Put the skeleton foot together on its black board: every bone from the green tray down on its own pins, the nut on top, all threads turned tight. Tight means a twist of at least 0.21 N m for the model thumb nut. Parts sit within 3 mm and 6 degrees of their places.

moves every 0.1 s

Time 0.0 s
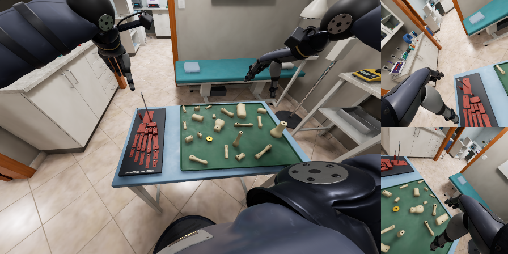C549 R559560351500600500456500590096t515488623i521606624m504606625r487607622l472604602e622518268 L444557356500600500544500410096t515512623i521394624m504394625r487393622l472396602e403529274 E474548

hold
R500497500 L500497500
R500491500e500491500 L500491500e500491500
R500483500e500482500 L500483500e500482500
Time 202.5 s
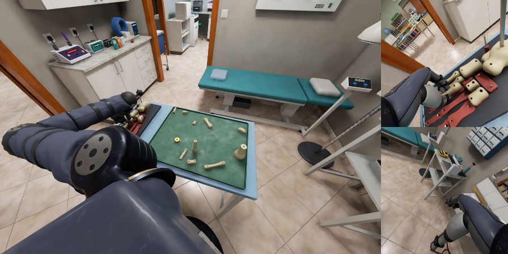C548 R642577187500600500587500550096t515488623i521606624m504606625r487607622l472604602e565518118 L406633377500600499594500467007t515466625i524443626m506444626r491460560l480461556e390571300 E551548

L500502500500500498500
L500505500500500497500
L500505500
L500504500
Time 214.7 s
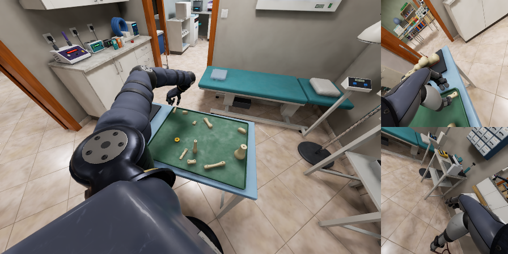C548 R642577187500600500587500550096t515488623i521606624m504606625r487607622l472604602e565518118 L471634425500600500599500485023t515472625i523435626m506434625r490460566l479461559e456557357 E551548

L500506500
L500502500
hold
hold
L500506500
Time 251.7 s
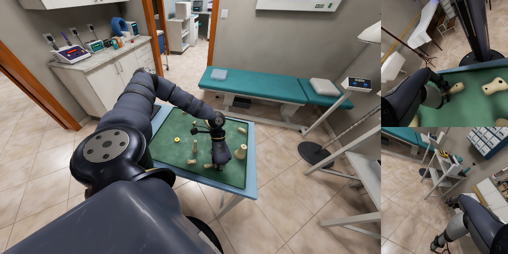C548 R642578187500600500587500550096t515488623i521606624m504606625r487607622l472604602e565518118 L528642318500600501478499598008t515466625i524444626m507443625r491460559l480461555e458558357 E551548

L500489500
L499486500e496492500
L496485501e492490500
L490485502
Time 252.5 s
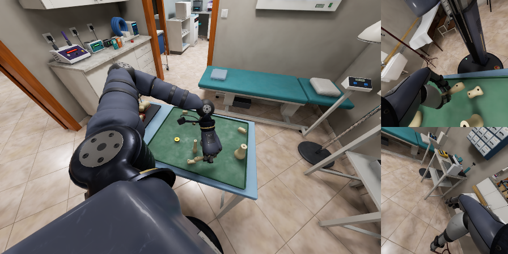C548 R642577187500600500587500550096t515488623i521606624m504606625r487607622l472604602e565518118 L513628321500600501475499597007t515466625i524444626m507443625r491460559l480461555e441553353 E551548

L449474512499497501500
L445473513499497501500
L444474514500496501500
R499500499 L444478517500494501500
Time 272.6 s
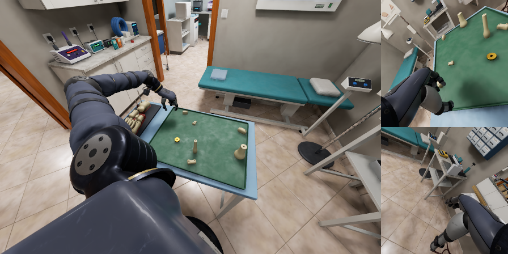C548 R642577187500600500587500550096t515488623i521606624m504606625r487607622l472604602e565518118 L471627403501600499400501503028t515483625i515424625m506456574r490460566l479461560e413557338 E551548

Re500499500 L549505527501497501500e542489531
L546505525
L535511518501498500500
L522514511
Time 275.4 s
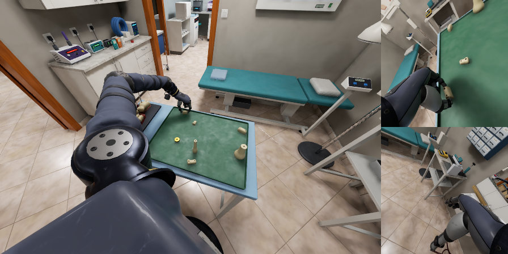C548 R642577187500600500587500550096t515488623i521606624m504606625r487607622l472604602e565518118 L489640413500600500400500500019t515477625i515430626m506456574r490460565l479461559e436559351 E551548

Lt500491498i500508498m500500497r500500497
Lm500500497r500500497l501499498
Lm500500497l500500498
Lm500500497r500500497l500500498
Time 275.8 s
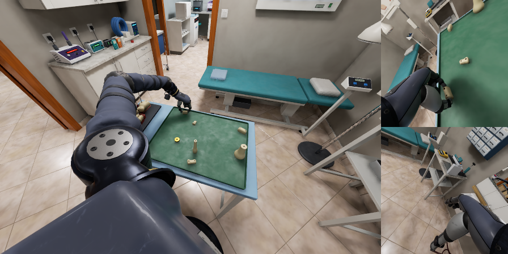C548 R642577187500600500587500550096t515488623i521606624m504606625r487607622l472604602e565518118 L489640413500600500400500500018t515476624i515431625m506456569r490460561l479460555e436559351 E551548

Lt501492499l501501500
hold
Lm500500499
Ll501500501
hold
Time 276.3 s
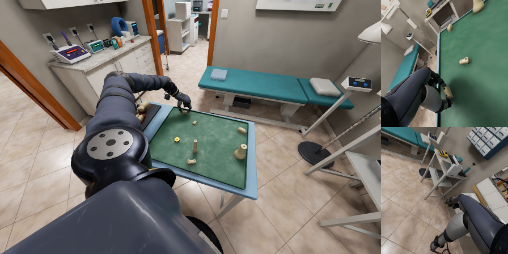C548 R642577187500600500587500550096t515488623i521606624m504606625r487607622l472604602e565518118 L489640413500600500400500500018t515476625i515431625m506456567r491460560l480461555e436559351 E551548

hold
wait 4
L500494500
L500488500
L499485500500499500500
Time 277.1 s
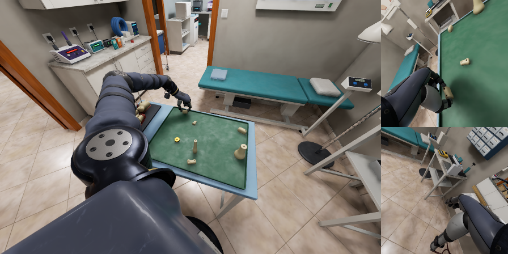C548 R642577187500600500587500550096t515488623i521606624m504606625r487607622l472604602e565518118 L489638413500600500400500500018t515476625i515431625m506456567r491460560l480461555e435558351 E551548

L496485499500498500500
L489485497500495500500
L481485495500492500500
L471482492500487500500
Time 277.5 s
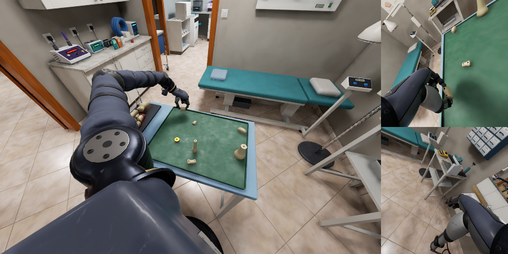C548 R642577187500600500587500550096t515488623i521606624m504606625r487607622l472604602e565518118 L484632412500600501400500493018t515476625i515431625m506456567r491460560l480461555e427556347 E551548

L463479490500483500500
L454475488500479500500
L447473486500476500500
L443476485500474500500
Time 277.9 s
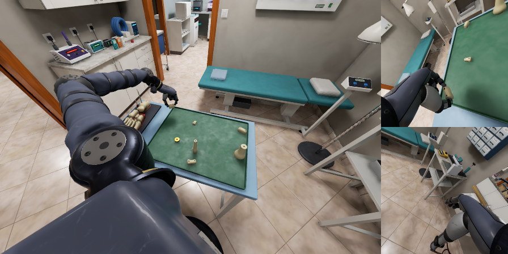C548 R642577187500600500587500550096t515488623i521606624m504606625r487607622l472604602e565518118 L466622407500600501407500463018t515476625i515431625m506456567r491460560l480461555e407555332 E551548

R500500499 L442482485499473500500e463499453
L442490485499473500500
L442498486500473500500
R500500501 L440507485500472500500
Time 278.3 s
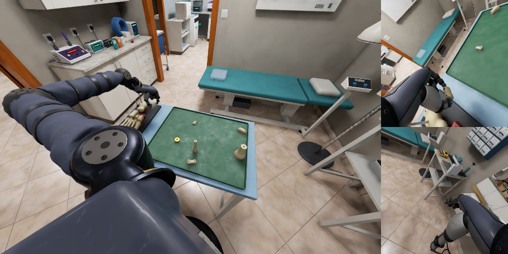C548 R642578187500600500587500550096t515488623i521606624m504606625r487607622l472604602e565518118 L444617401500600500425500433018t515476625i515431625m506456567r491460560l480461555e394553313 E551548

L440512485500472500500
L443516485499474500500
L449517487499477500500
L465520491500484501500e496499488
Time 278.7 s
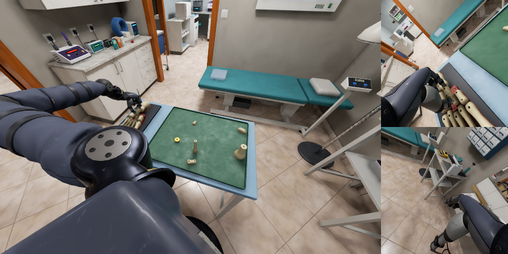C548 R642577187500600500587500550096t515488623i521606624m504606625r487607622l472604602e565518119 L419622395500600500457500410018t515476625i515431625m506456567r491460560l480461555e388549300 E551548

L483522496500492501500e499503497
L495515499
hold
hold
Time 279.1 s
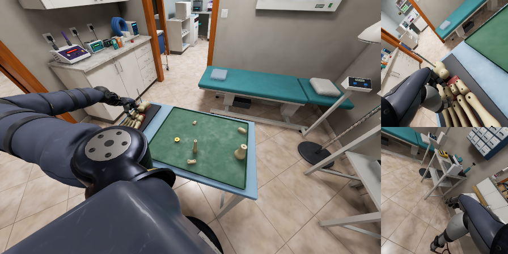C548 R642577187500600500587500550096t515488623i521606624m504606625r487607622l472604602e565518118 L412629393499600500468500405018t515476625i515431625m506456567r491460560l480461555e388550299 E551548

hold
L500502500500499500500
L500505501499499500500
L499506501
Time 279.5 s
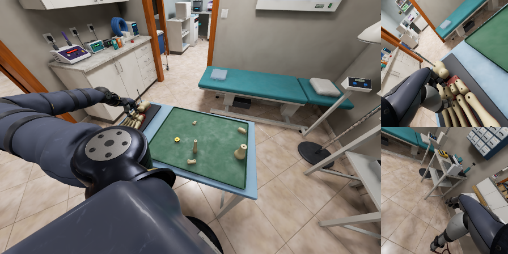C548 R642577187500600500587500550096t515488623i521606624m504606625r487607622l472604602e565518119 L412630393499600500469499405018t515476625i515431625m506456567r491460560l480461555e388550300 E551548

L500504501
L500503500
L500503499
L500502500
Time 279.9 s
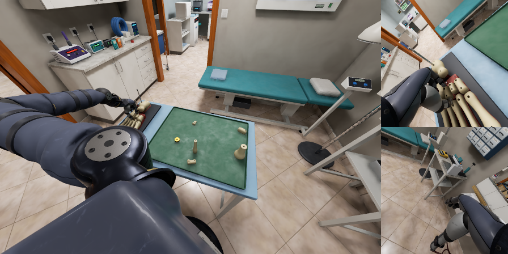C548 R642577187500600500587500550096t515488623i521606624m504606625r487607622l472604602e565518118 L411632393499600499469499405018t515476625i515431625m506456567r491460560l480461555e388550300 E551548

L501501500
hold
L500500500
Lt501494499i501506499
Lt500498500i500502500
Lt500501500i500499500
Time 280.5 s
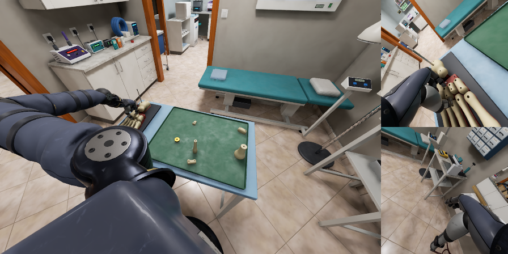C548 R642577187500600500587500550096t515488623i521606624m504606625r487607622l472604602e565518118 L411632393499600499469499405019t515477625i514430625m506456567r491460560l480461555e388550300 E551548

Lt500502500i500498500
Lt500503500i500497500
hold
Lt500503500m500500502r500500502l500500501
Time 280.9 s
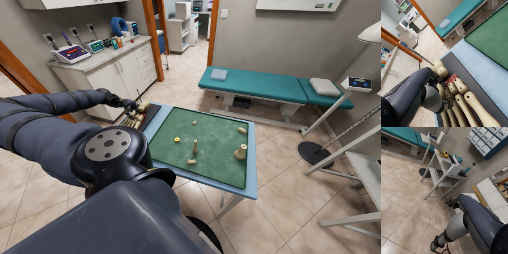C548 R642577187500600500587500550096t515488623i521606624m504606625r487607622l472604602e565518118 L411632393499600499469499405023t515480625i514427625m506456567r491460560l480461556e388550300 E551548

Lt500501500m500500504r500500503l500500502
L500499500m500500506r500500504
L500494500r499499503l500500502
L500489500r499500502
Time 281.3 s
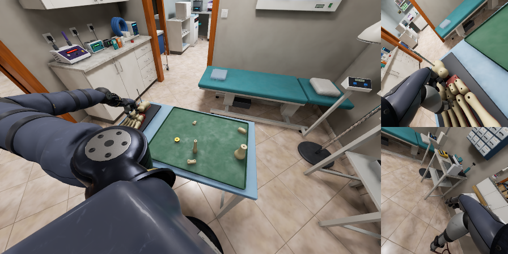C548 R642577187500600500587500550096t515488623i521606624m504606625r487607622l472604602e565518118 L412631393499600499469499405024t515481625i514427625m506457572r490460564l479461558e388550300 E551548

L501486499m500500502r500500502l500500501
L503486499500501500500r500500502l500500501
L511490498500504500500l500500501
L520494497500507500500
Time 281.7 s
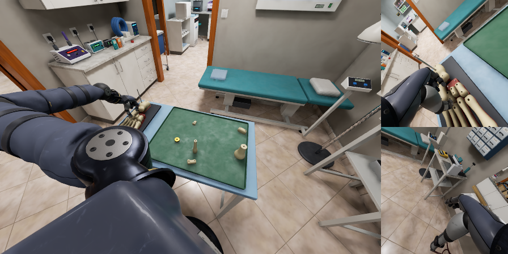C548 R642577187500600500587500550096t515488623i521606624m504606625r487607622l472604602e565518119 L415626392499600499465499406024t515480625i514426625m507457574r490460566l479461559e388548299 E551548

L528497497500509500500
L535499496500512500500
L546500494500516500500
L555500493500519500500
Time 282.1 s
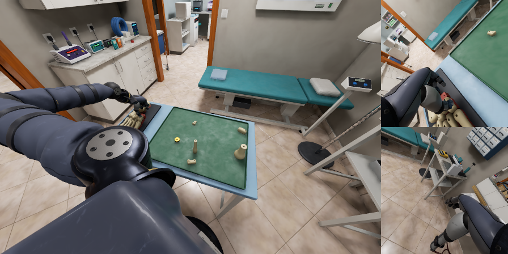C548 R642577187500600500587500550096t515488623i521606624m504606625r487607622l472604602e565518119 L432625390499600499447499415024t515480625i514426625m507457574r490460566l479461559e389548302 E551548

L560500492500520500500
L563500492500521500500
L564501492500522499500e512509527
L563501491499522499500e515511530
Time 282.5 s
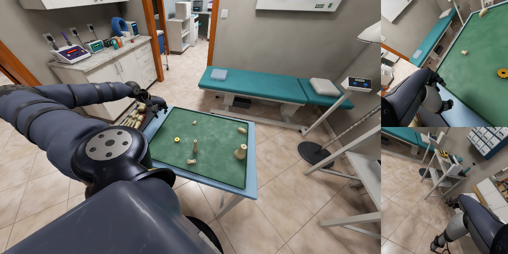C548 R642577187500600500587500550096t515488623i521606624m504606625r487607622l472604602e565518118 L455625387499600500426499433024t515480625i514426625m507457574r490460566l479461559e393550312 E551548

L563500492500522500500
L563500492500522500500
L563501492500521499500
L563501492500521499500
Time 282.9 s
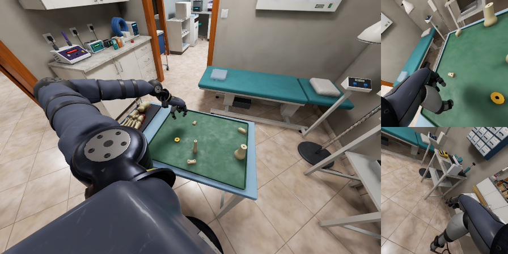C548 R642578187500600500587500550096t515488623i521606624m504606625r487607622l472604602e565518118 L486626384499600500407499464024t515480625i514426625m507457574r490460566l479461559e403553327 E551548

L563501491500522499500
L563501491500522500500
L563502492500521500500
L563503492500521499500
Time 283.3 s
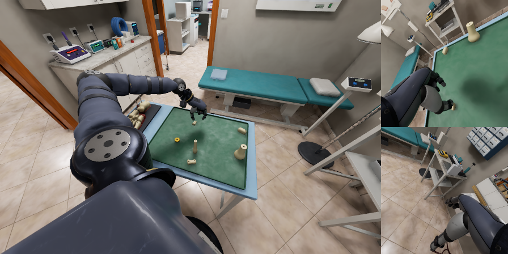C548 R642578187500600500587500550096t515488623i521606624m504606625r487607622l472604602e565518118 L513627380499600500400499496024t515480625i514426625m507457574r490460566l479461559e421555343 E551548

L563503492500521499500
L563502492500521500500
L563502491500522500500e562506521
L562503491500522499500e565506516
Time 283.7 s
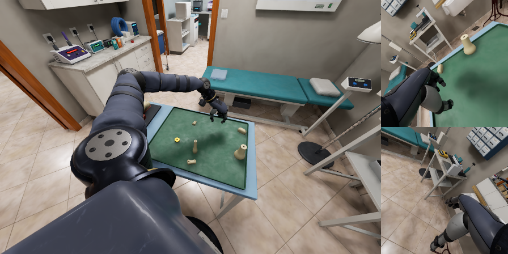C548 R642578187500600500587500550096t515488623i521606624m504606625r487607622l472604602e565518118 L540628377499600500404499529024t515480625i514426625m507457574r490460566l479461559e446558355 E551548

L563503492500521499500e568508510
L562504492500521500500e571511503
L560503492500521500500e575512496
L555504493500519500500
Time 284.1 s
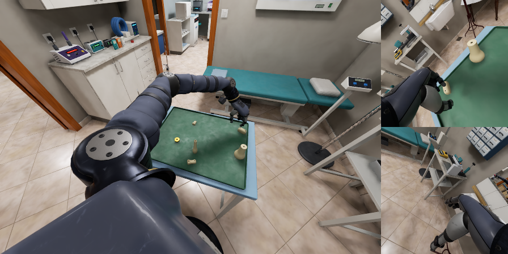C548 R642577187500600500587500550096t515488623i521606624m504606625r487607622l472604602e565518118 L566629373499600499418500557024t515480625i514426625m507457574r490460566l479461559e477562357 E551548

L539509494501513499500
L522514496501507499500
L508509500
hold
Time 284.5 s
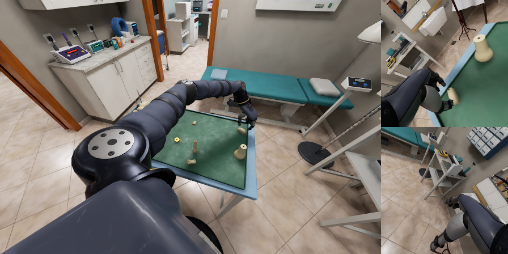C548 R642578187500600500587500550096t515488623i521606624m504606625r487607622l472604602e565518119 L575634372500600500424500565024t515480625i514426625m507457574r490460566l479461559e493567352 E551548

L499500501
L500500500500500500500
R501500499 L501500500
R500500499
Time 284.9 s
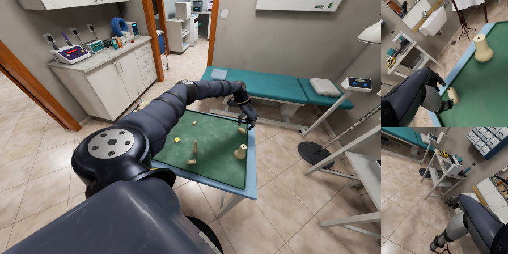C548 R642578187500600500587500550096t515488623i521606624m504606625r487607622l472604602e565518118 L575634372500600500424500565024t515480625i514426625m507457574r490460566l479461559e493567352 E551548

Lt500503499i501497500
L499500500t500509499i501491500
R500500501 Li500491500
Lt500506500
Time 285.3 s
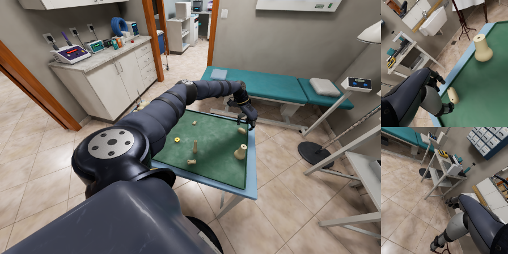C548 R642578187500600500587500550096t515488623i521606624m504606625r487607622l472604602e565518118 L575634372500600500424500565036t515488624i515418625m507457574r490460566l479461559e493567352 E551548

hold
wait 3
L500501500
L500508501
L500516501
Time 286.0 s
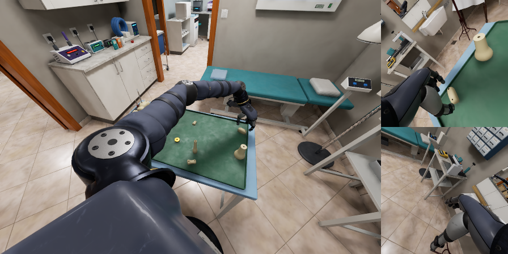C548 R642578187500600500587500550096t515488623i521606624m504606625r487607622l472604602e565518119 L575635372500600500424500564038t515489624i515417625m507457574r490460566l479461559e494568352 E551548

L500517500
L500514500
L500508500
hold
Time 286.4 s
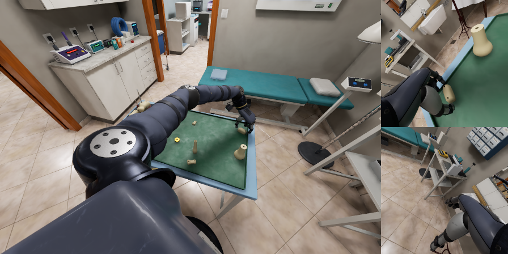C548 R642578187500600500587500550096t515488623i521606624m504606625r487607622l472604602e565518118 L575641372500600500424500564038t515489624i515417625m507457574r490460566l479461559e495571351 E551548

hold
hold
Lt500494500i500505500
hold
Li500505500
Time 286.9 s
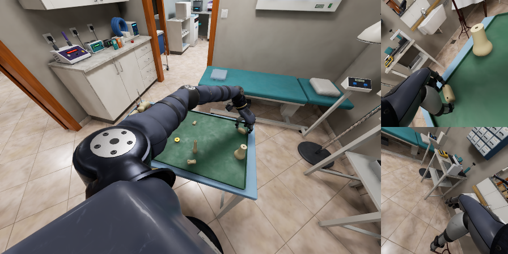C548 R642578187500600500587500550096t515488623i521606624m504606625r487607622l472604602e565518118 L575641372500600500424500564034t515487624i515419625m507457574r490460566l479461559e495571351 E551548

Lt500496500i500505500
Li500505500
Lt500499500i500502500
Lt501495499i501505499m500500498r500500499l500500499
Lt501493499i501507499m500500497r500500497l501500497
Lt501492499i501508499m500500497
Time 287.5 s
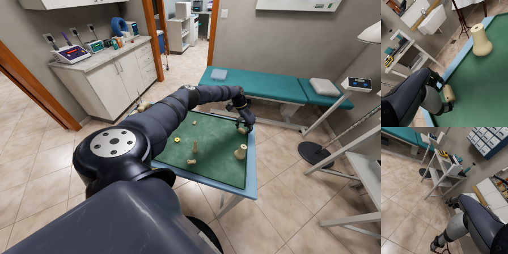C548 R642578187500600500587500550096t515488623i521606624m504606625r487607622l472604602e565518118 L575641372500600500424500565029t515484624i515424625m507456572r490460565l479461558e495571351 E551548

Lt500492499m500500497r500500497
Lm500500497r500500497l500500497
Lm500500497
Lm500500497r500500497
Ll501500501
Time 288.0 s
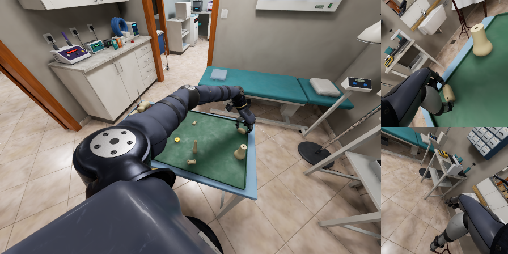C548 R642578187500600500587500550096t515488623i521606624m504606625r487607622l472604602e565518118 L575641372500600500424500564028t515483624i515424625m507456567r490460560l479461554e495571351 E551548

hold
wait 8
L500494500
L499488500
L498485500500499500500
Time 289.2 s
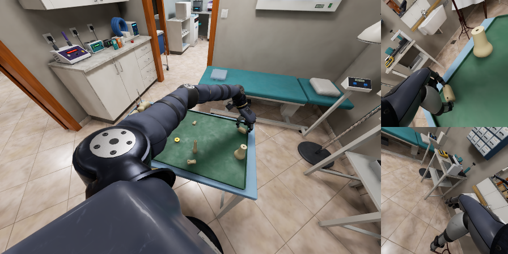C548 R642578187500600500587500550096t515488623i521606624m504606625r487607622l472604602e565518118 L575638372500600500424500565028t515483624i515424625m507456567r490460560l479461555e494570351 E551548

L495487500500497500500
L488490501500492500500e476488510
L480494501500488500500
L472497501500483500500
